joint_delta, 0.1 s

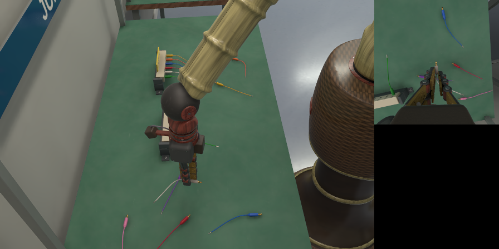R joints -41 34 25 79 0 42 -141, 523 434 92, 1 0 -100, -4 100 0, 8. Torso joints 251. Base. Camera 336 948 879, 22 -65 -73, -97 -25 -7

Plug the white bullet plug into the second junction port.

R522469505527504503660492 B500500500
